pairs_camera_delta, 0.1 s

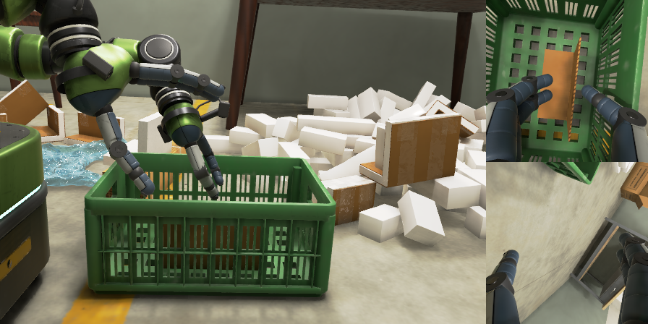R -79 -33 555, 80 58 17, 52 -80 31, 126, tips 0 -75 146, 12 74 147, -12 75 147. L -55 40 796, 39 88 28, 7 27 -96, 38, tips 0 28 146, 12 -27 146, -12 -27 146. Camera 419, 5 -96 -26

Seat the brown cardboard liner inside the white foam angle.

R: thumb thumb_x=+0 thumb_y=+1 thumb_z=+0 index index_x=+0 index_y=+0 index_z=+0 middle middle_x=+0 middle_y=+0 middle_z=+0 | L: position x=+2 y=+21 z=-3 rotation rx=-0.2 ry=+0.7 rz=+0.4 grip=+1 thumb thumb_x=+0 thumb_y=+0 thumb_z=+0 index index_x=+0 index_y=+0 index_z=+0 middle middle_x=+0 middle_y=+0 middle_z=+0
